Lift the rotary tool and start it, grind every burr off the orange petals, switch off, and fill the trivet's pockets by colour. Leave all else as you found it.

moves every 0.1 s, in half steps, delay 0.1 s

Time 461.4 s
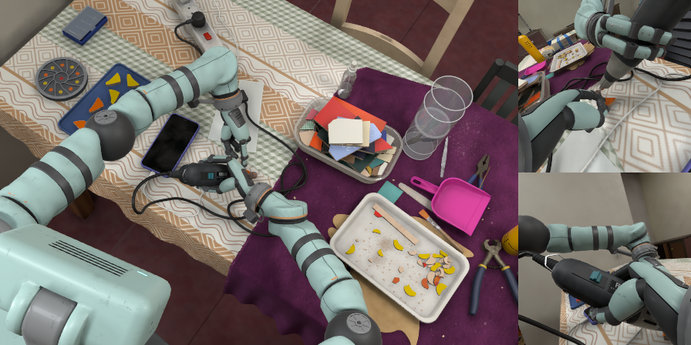C564 R494767373406534506496471596022t511518604i517556606m502549604e558734285 L507786397471592475420491559000t528434579i524407602m505466554e453728373

R501496502
hold
Li494511503
Li493512503
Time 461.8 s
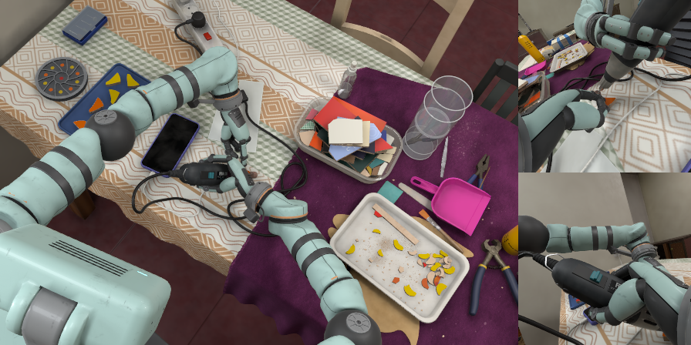C564 R494766374406534506496471596022t511517604i517556606m502549604e558734286 L507786397471592475420491559000t528434579i525407602m505466554e453728373

hold
hold
R502496499500498500500
R503494497
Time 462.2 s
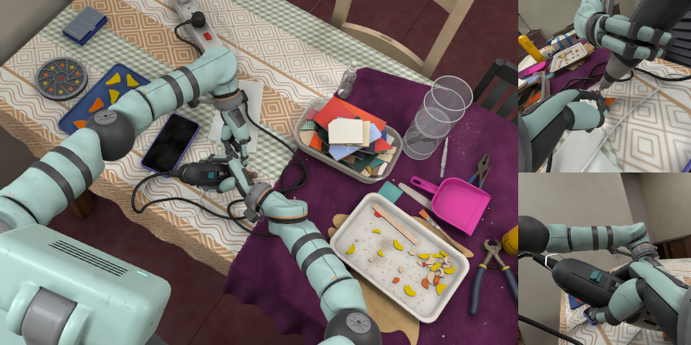C564 R494766374406534506495471596022t511517604i517556606m502549604e558734286 L507786397471592475420491559000t528434579i524407602m505466554e453728373

R508490491
R517484477499496498500
R531476463497490497500
R545470448496486495500
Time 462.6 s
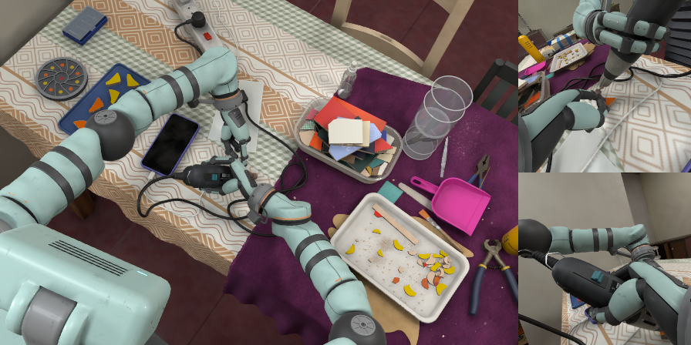C564 R497764370406534503493472596022t511518604i517556606m502549604e563730283 L507786397471592475420491559000t528434579i524407602m505466554e453728373

R552466438495482497500 L495512497i493513503
R555464432493480495500 L495504497
R558464432493480495500 L495492497506498508500
R555464432493480495500 L493480498508490506500e462504520
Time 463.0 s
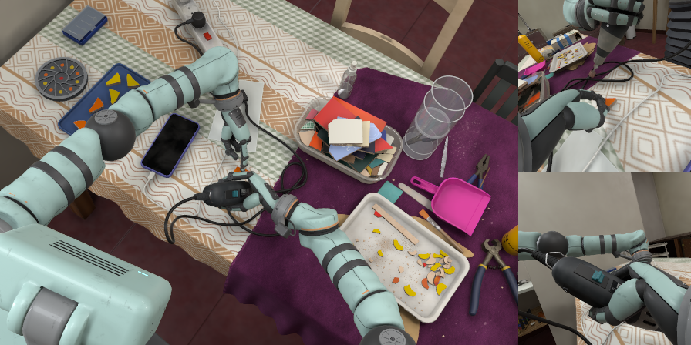C564 R506759358407536492482475595022t511518604i517556606m502549604e570721276 L507786397470592475420490559000t528434579i524409602m505466554e453728373

R552464432493480495500 L495474494510480505500i496508501e444506524
R551464433495480497500 L500476487514466501500i501498499
R546466437495482497500 L503484485514452498500i505492498
R534474453495486497500 L504490483514444498500i506491498
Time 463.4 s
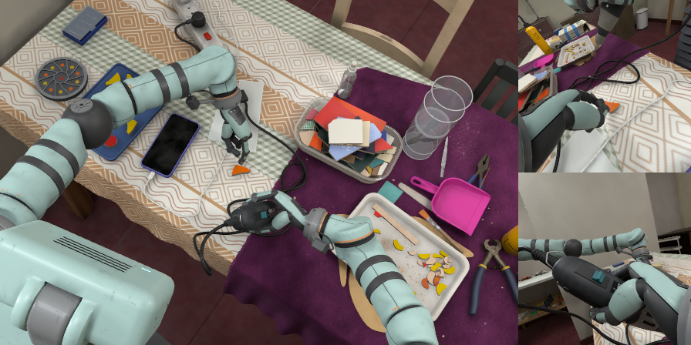C564 R519752343410538478469480593022t510518604i517556606m502549604e576710267 L507782396471593477412484546000t528434579i518420604m505466554e439729379

R522484471 L506494485514444498500i504493499
R511492485499496498500 L507496486516444497500i502495499
L507494486515444496500i501497499
R499496498500498500500 L506494485515444496500
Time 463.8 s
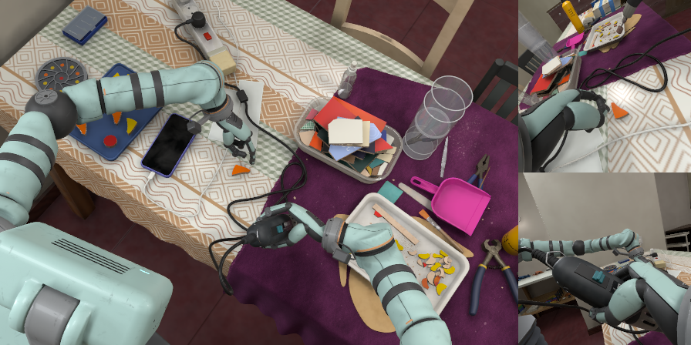C564 R524749336412539471463483591022t510518604i517556606m502549604e578706263 L509781393482596479402482504000t528434579i523409603m505466554e425728383

L507494484514444498500
L508494485514446498500
L508494485514444498500
L508494485514444498500
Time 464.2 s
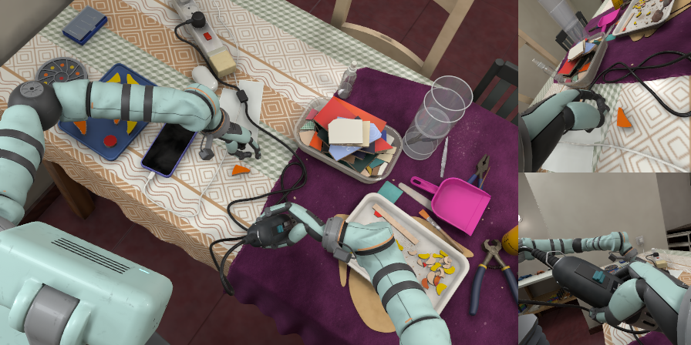C564 R524749336412538471462483591022t510518604i517556606m502549604e578706263 L511780391492598484409486462000t528434579i524408602m505466554e420724384

L508494485516444497500
L508494485516444497500
L508494485514446498500
L507494486513456500500
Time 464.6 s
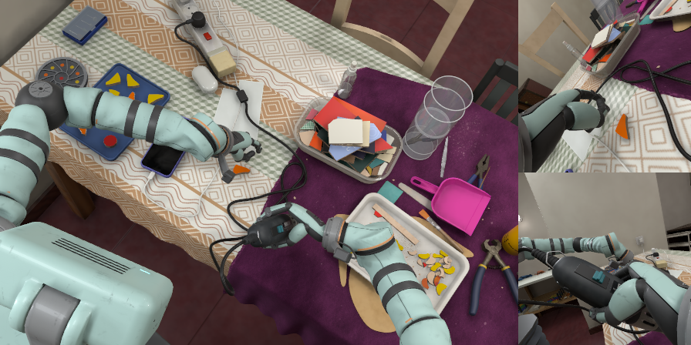C564 R524749336412538471462483591022t510518604i517556606m502549604e578706263 L513780388499600493433494426000t528434579i524408602m505466554e424724384

L504494489510468499500
L502496493504484499500
hold
hold
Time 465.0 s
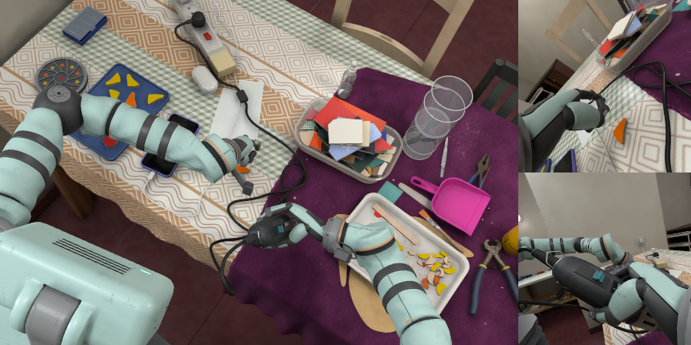C564 R524749336412538471462483591022t510518604i517556606m502549604e578706263 L515779386500600500453500412000t528434579i524408602m505466554e430725383

hold
hold
hold
R497494497 L498498501
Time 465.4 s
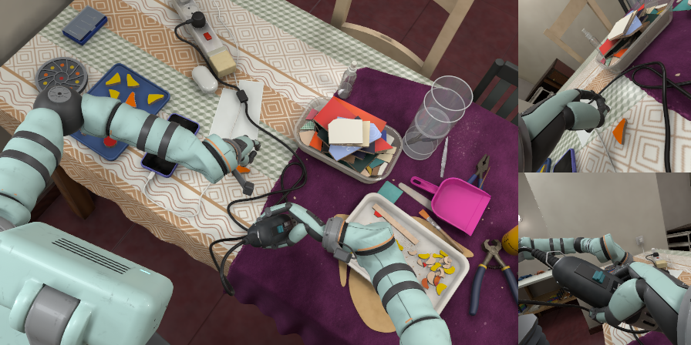C564 R524749336412538471462483591022t510518604i517556606m502549604e578706263 L515779386500600500453500412000t528434579i524408602m505466554e431725383

R496494495
hold
hold
hold
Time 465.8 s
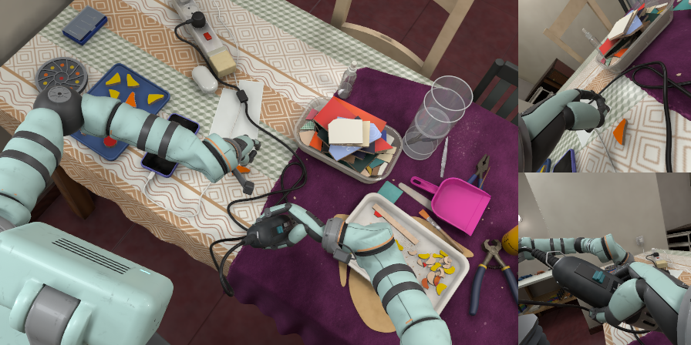C564 R524749336412538471462483591022t510518604i517556606m502549604e578706263 L515779387500600500452500412000t528434579i524408602m505466554e430725383

L499498498500498500500
L504498505500488500500
L512496511500478500500
L518496519500466500500
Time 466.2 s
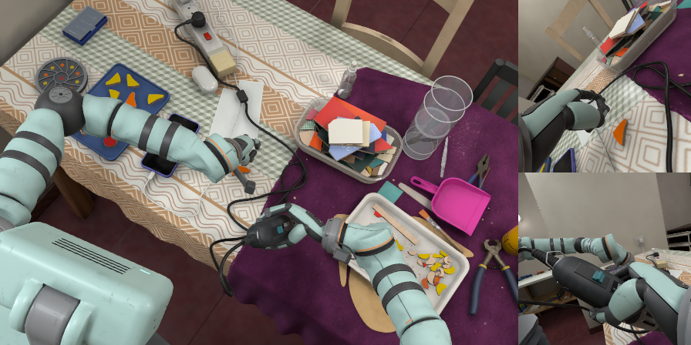C564 R524749336412538471462483591022t510518604i517556606m502549604e578706263 L515780387500600500456500410000t528434579i524408602m505466554e432725382

L524496525502456499500
L520496520502462499500
L514496514501472502500
L505496506500484500500
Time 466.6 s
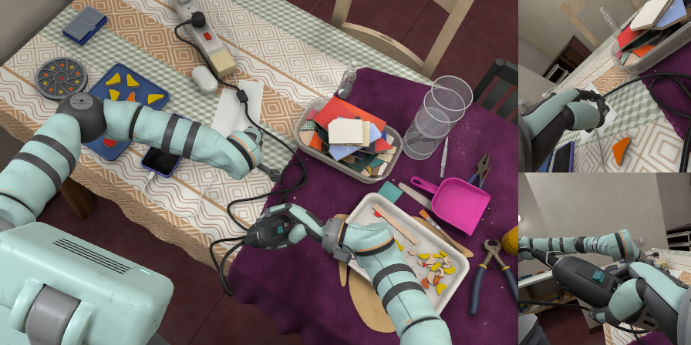C564 R524749336412538471462483591022t510518604i517556606m502549604e578706263 L520780392500600500482500402000t528434579i524408602m505466554e441726380

L500496500502496499500
hold
hold
hold
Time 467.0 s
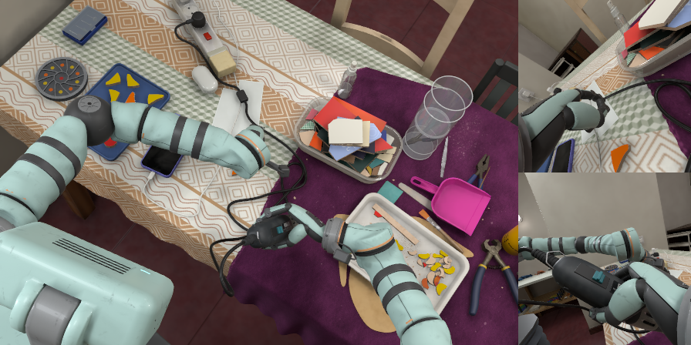C564 R524749336412538471462483591022t510518604i517556606m502549604e578706263 L521779393500600500489500401000t528434579i524408602m505466554e444726379

hold
hold
hold
hold
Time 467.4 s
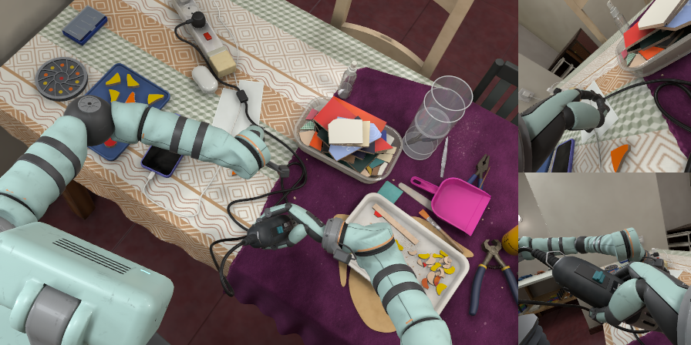C564 R524749336412538471462483591022t510518604i517556606m502549604e578706263 L521779393500600500489500401000t528434579i524408602m505466554e444726379

hold
hold
hold
hold
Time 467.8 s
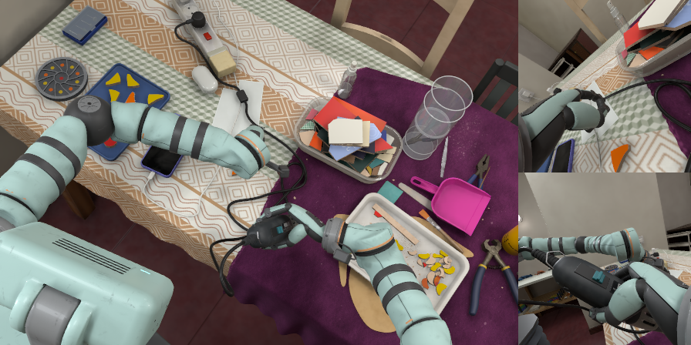C564 R524749336412538471462483591022t510518604i517556606m502549604e578706263 L521779393500600500489500401000t528434579i524408602m505466554e444726379

hold
hold
hold
hold
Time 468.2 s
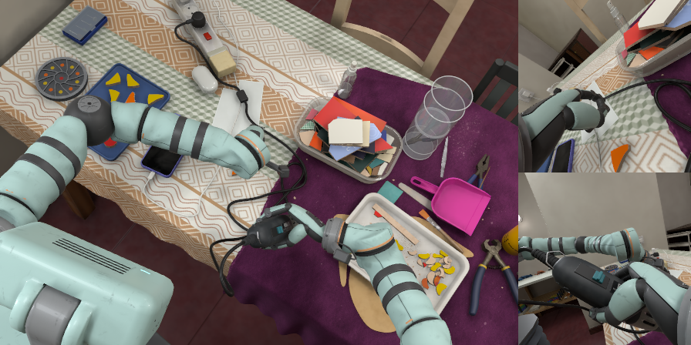C564 R524749336412538471462483591022t510518604i517556606m502549604e578706263 L521779393500600500489500401000t528434579i524408602m505466554e444726379

hold
hold
hold
hold
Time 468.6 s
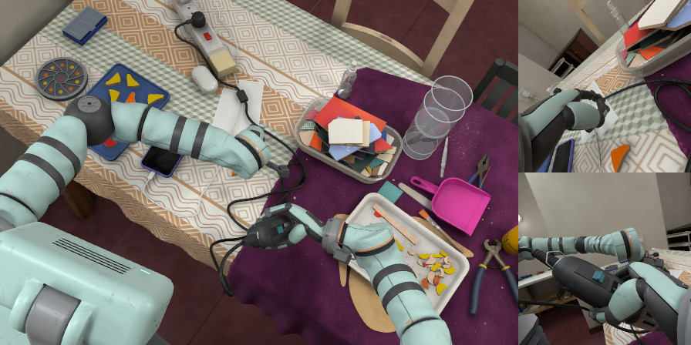C564 R524749336412538471462483591022t510518604i517556606m502549604e578706263 L521779393500600500489500401000t528434579i524408602m505466554e444726379

hold
hold
hold
hold
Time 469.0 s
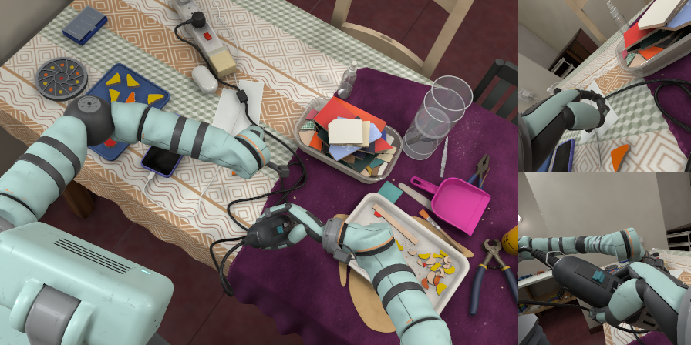C564 R524749336412538471462483591022t510518604i517556606m502549604e578706263 L521779393500600500489500401000t528434579i524408602m505466554e444726379

Lt500504505i499500501
Lt498519517i496501501m500499502
Lt493546527i492502502m500498505
Lt490560521i491503501m501499506
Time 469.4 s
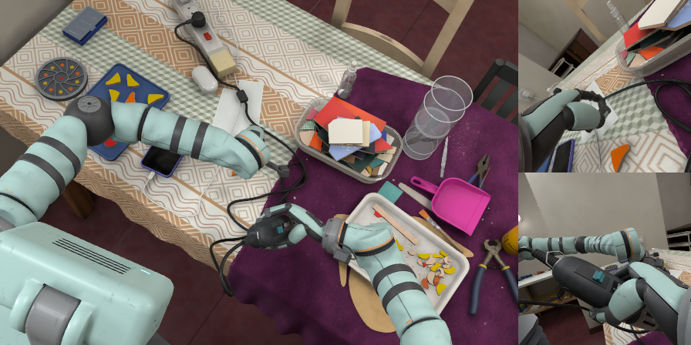C564 R524749336412538471462483591022t510518604i517556606m502549604e578706263 L521779393500600500489500401000t528439585i523408602m505466554e444726379

Lt488556508i493503501m501498507
Lt490538498
hold
hold
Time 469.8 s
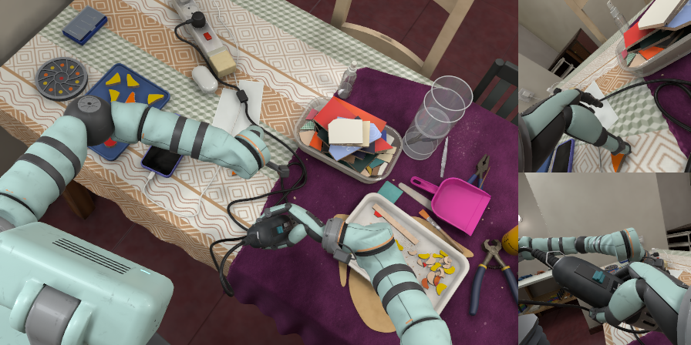C564 R524749336412538471462483591022t510518604i517556606m502549604e578706263 L521779393500600500489500401052t515502606i513411604m506464562e444726379

L496494498
L493490501500508500500
L488482505500516500500
R499494498 L479472510500530500500
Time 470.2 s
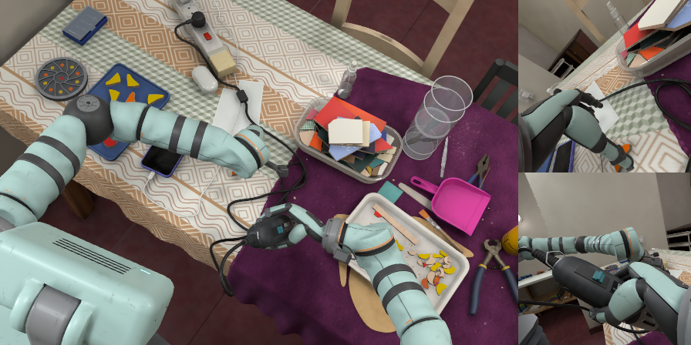C564 R524749336412538471462483591022t510518604i517556606m502549604e578706263 L521779393500600500486500401060t513510603i513411604m506464562e443725379

L472462513500544500500
L468456514500550500500e434472522
L467452517500552500500
L467452517500554500500
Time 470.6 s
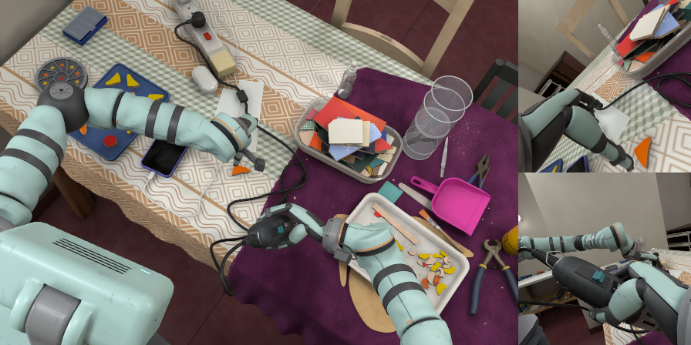C564 R524749336412538471462483591022t510518604i517556606m502549604e578706263 L515771397500600501453500411061t513511603i513411604m506464562e427719384

L469452516499554498500
L469454516497552500500
L470458515498548501500
L478468511500536500500
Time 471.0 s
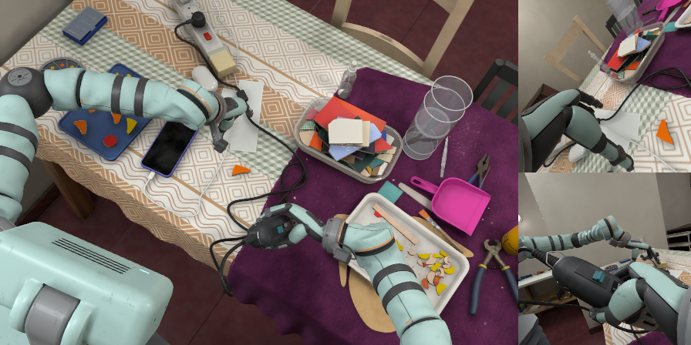C564 R524749336412538471462483591022t510518604i517556606m502549604e578706263 L509762400500600500426500433061t513511603i513411604m506464562e416715386

L487478506500524500500
hold
L497494500
L499496498500500500500
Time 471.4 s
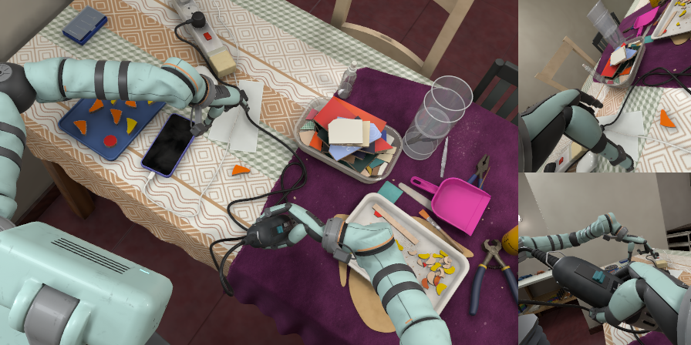C564 R524749336412538471462483591022t510518604i517556606m502549604e578706263 L506758402500600500414500449061t513511603i513411604m506464562e411713386

hold
L499498496t500494501i500507501
R503494503505500496500 L500496484502506496500t500491501i500509501
R511492509510502494500 L504496471502512493500t500492501i500508501
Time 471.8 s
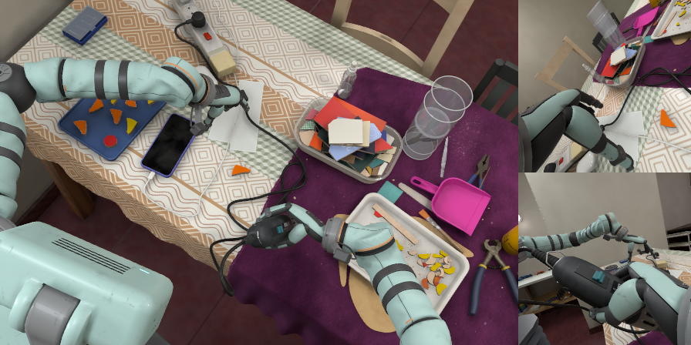C564 R524749336413539471462482591022t510518604i517556606m502549604e578706263 L506758402501600500414500449055t513507604i513416605m506464562e411713385

R518488519519502492500 L510496450503520485500t500497501i500503501
R528486526527502488500 L516496429505528478500t500493501i500508501m500500499
R532486531530504485500 L516494420505534475500t500499500i500501500m499500500
R531486534532504486500 L518488419504536473500t500498500i500503500
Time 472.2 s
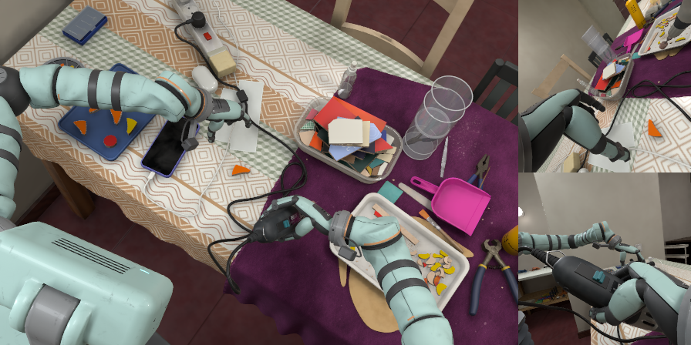C564 R528748340415547477462473588022t510518604i517556606m502549604e578706264 L509757392511599502408511462046t513501605i513422606m506463562e408716385

R533486535534504484500 L516474423504536471500t500489500i500511500m500500498
R534486534534504484500 L513460432504538471500t500501500i500498500m501500500
R533484532532504486500 L511448438505538472500t500503499m500500501
R530486529531504487500 L512442443505536472500
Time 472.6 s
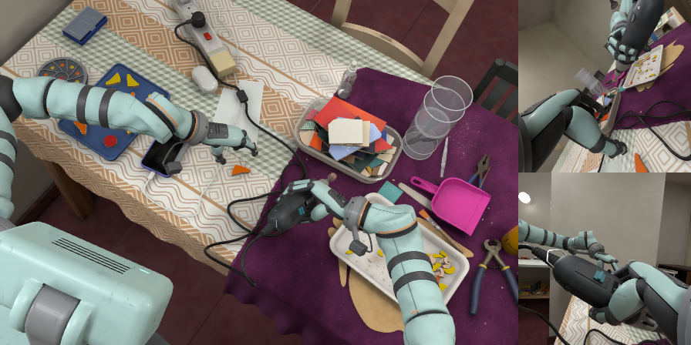C564 R536746349420560493460456581022t511518604i517556606m502549604e577708266 L513752376532595499406531489035t513494605i513429606m505463561e404720384

R522488523523502491500 L512440443504536471500
R514492514515502493500 L512440443504538471500
R505494503509502495500 L513440444505538472500
L513442444504538473500
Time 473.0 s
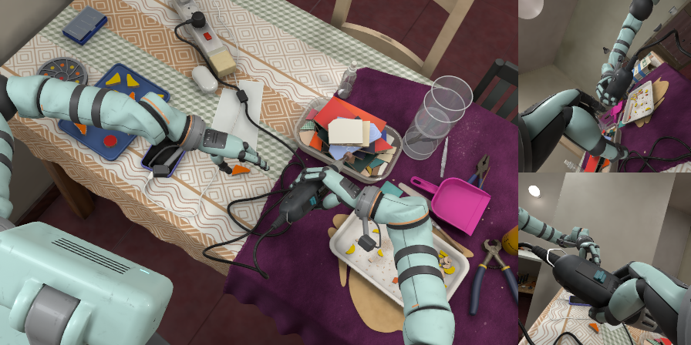C564 R542745355425566506458446572022t511517604i518556606m502549604e576710268 L517738362552585490417553519045t513500604i513422606m505464563e403718384

L512444443504536473500
R499494498 L511446448504534473500
L508458459503526479500
L505472472501518486500
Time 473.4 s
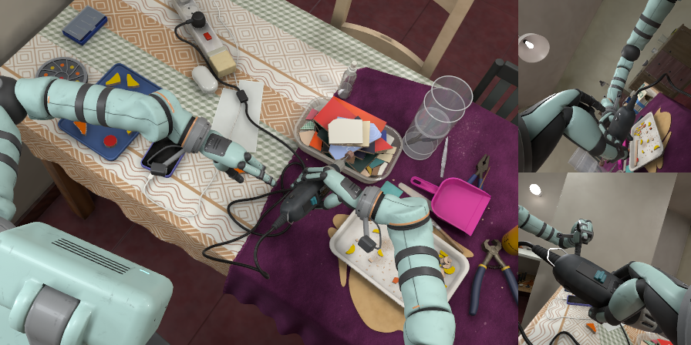C564 R542745355425566507458445572022t511517604i518556606m502549604e576710268 L519728352562576479434565538045t513500604i513422606m505464563e407722384

L503484485502510493500
hold
hold
hold
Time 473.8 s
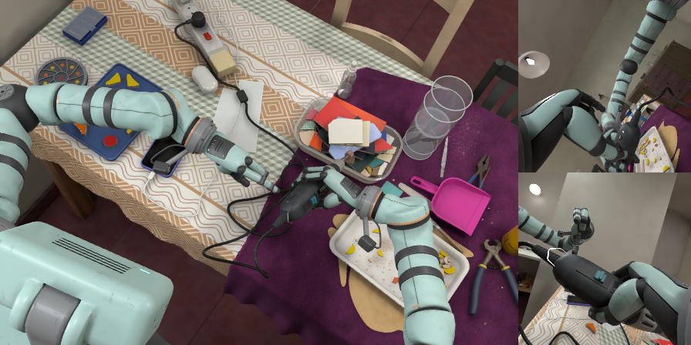C564 R542745355425566507458445572022t511517604i518556606m502549604e576710268 L520724349565572474442568544045t513500604i513422606m505464563e410726384

hold
L512506495497498503500
L526516494495496507500
L537524495493494511500
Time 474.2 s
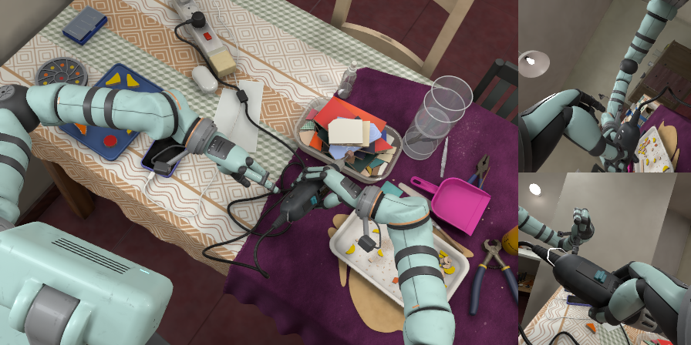C564 R542745355425566507458445572022t511517604i518556606m502549604e576710268 L521725348564572474441568543045t513500604i513422606m505464563e411727384

L543530492492494512500
L536526490494494508500
L523522491
L515520490
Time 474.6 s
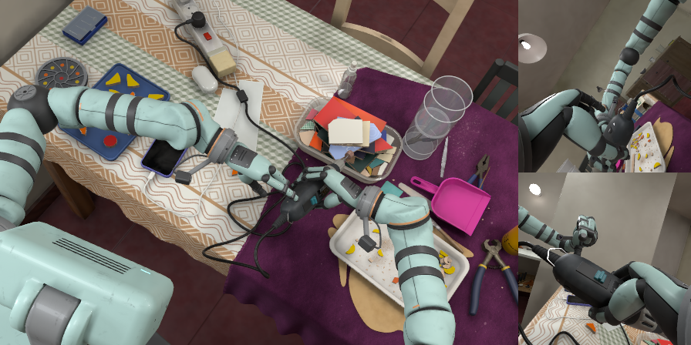C564 R542745355425566507458445572022t511517604i518556606m502549604e576710268 L531732347560575472434566537045t513500604i513422606m505464563e420727383

L512518490
L511512491
L508508494
L503502495
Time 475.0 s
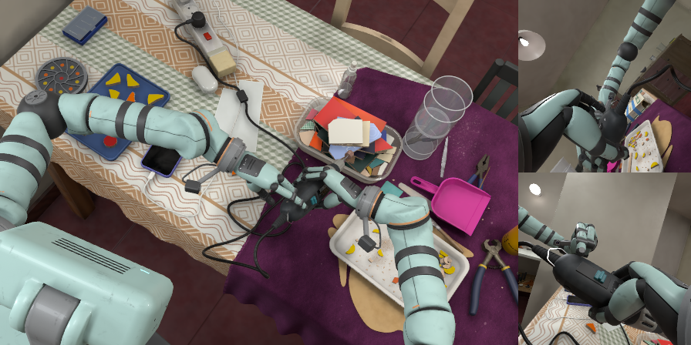C564 R542745355425566507458445572022t511517604i518556606m502549604e576710268 L534736346560575472434566537045t513500604i513422606m505464563e423729383

hold
R497494497499500498500
hold
hold
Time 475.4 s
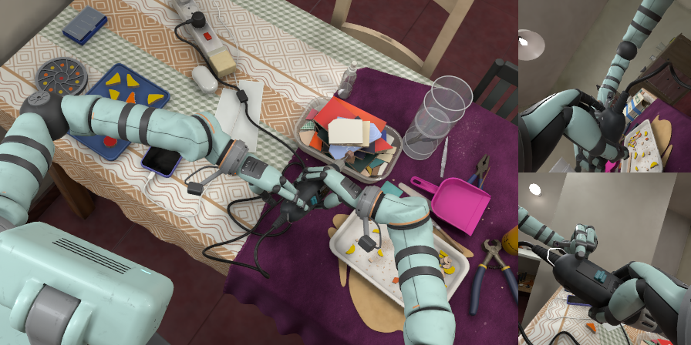C564 R542745355425566506458445572022t511517604i518556606m502549604e576710268 L534737345560575472434566537045t513500604i513422606m505464563e423730383

hold
hold
hold
hold
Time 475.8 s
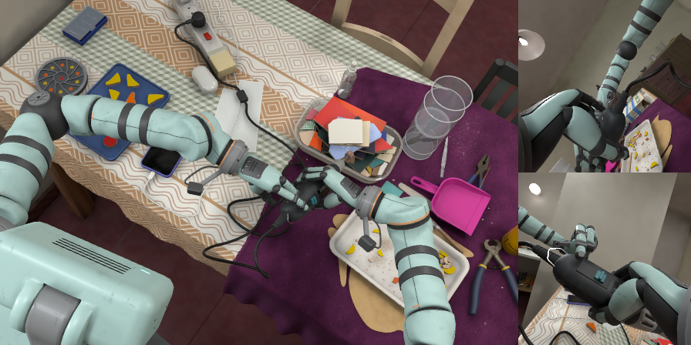C564 R542745355426566506457446572022t511517604i518556606m502549604e576710268 L534737345560575472434566537045t513500604i513422606m505464563e423730383

hold
Lt500493500i500504499
Lt500488500i500510499
Lt500488500i500511500
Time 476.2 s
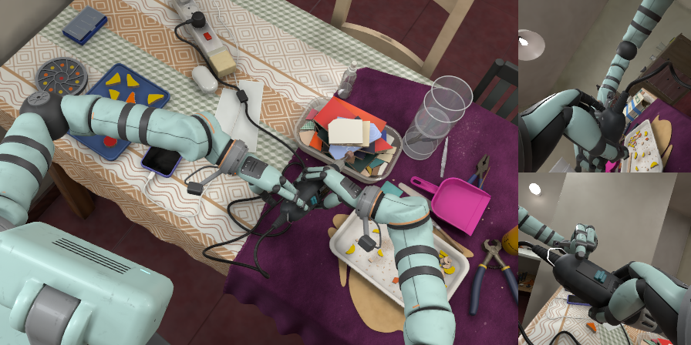C564 R542745355426566506457446572022t511517604i518556606m502549604e576710268 L534737345560575472434566537040t513497604i513425605m505464563e423730383

Lt500496500i500504500m500500499
Lt500492500i500508500m500500498
Lt501485498i501515498m500500497
Lt501481497i501519497
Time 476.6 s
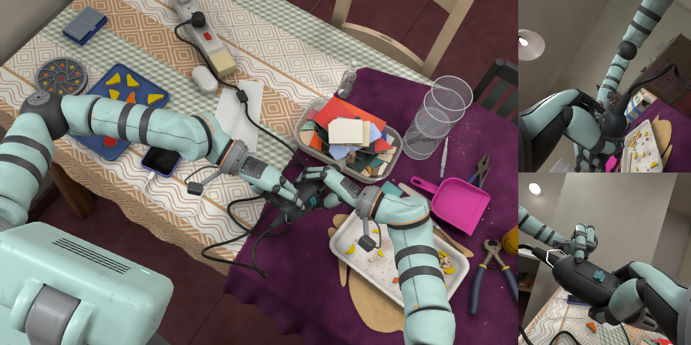C564 R542745355426567506457446572022t511517604i517556606m502549604e576710268 L534737345560575472434566537025t513486604i513433605m505463561e423730383

L497496497t500503500i500499500m500500502
Lt499505500i499498500
Lt500506500m500500502
Lt500503500
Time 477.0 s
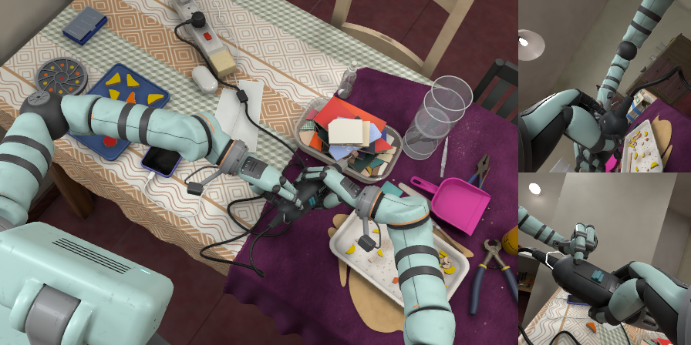C564 R542745355426567506457446572022t511517604i517556606m502549604e576710268 L534737345560575472434566537025t513486604i513434605m505464562e423730383

Lt500501500
Lt500499500
hold
hold
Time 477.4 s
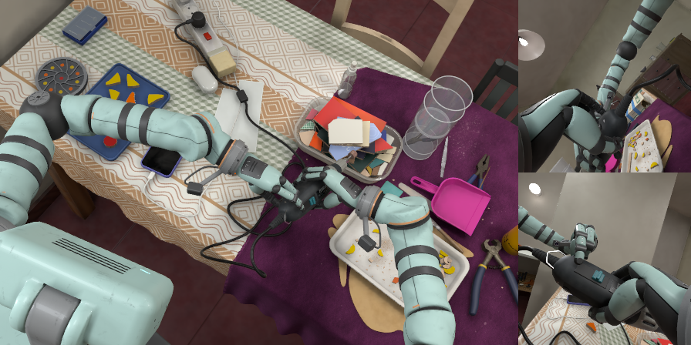C564 R542745355426567506457446572022t511517604i517556606m502549604e576710268 L534737345560575472434566537027t513488604i512433605m505464562e423730383

hold
Li500502500
hold
hold
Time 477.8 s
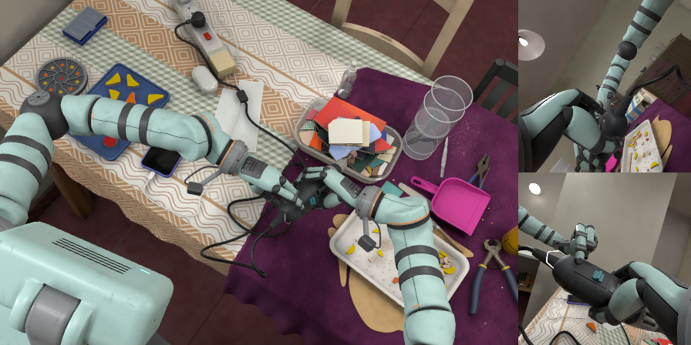C564 R542745355426567506457446572022t511517604i517556606m502549604e576710268 L534737345560575472434566537026t513487604i512433605m505464562e423730383

L502492496497496505500
L503490495493492511500e509462508
L505488493492490515500i501502500e511452509
L505484493491488518500i501502501e515454508
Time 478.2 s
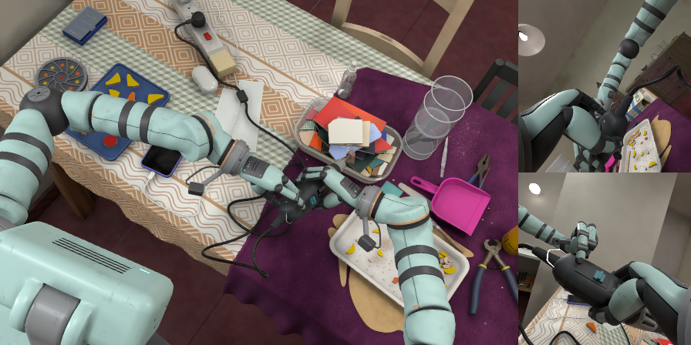C564 R542745355426567506457446572022t511517604i517556606m502549604e576710268 L535736345558577472431564533026t513487604i512434605m505464562e424725384

L506484492491486518500i500501500e517458504
L508484494489484518500i500499500
L508482494489486518500
L508486494490486519500
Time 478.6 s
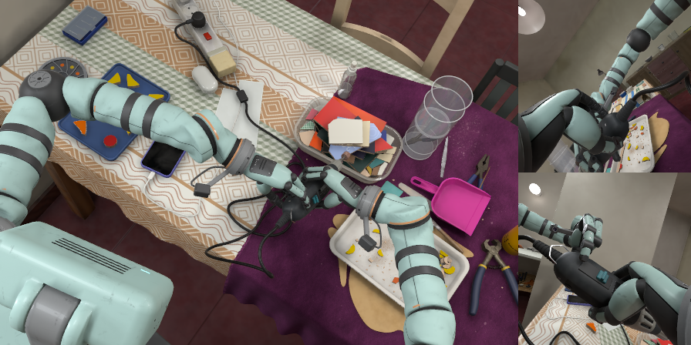C564 R542745355426566506457446572022t511517604i518555606m502549604e576710268 L537733344549583471419555519026t512487604i513435605m505464562e428714385

L509484495490486519500
R499494498 L509486495489486518500
L510486494489486518500
L510484497490486516500t501498501
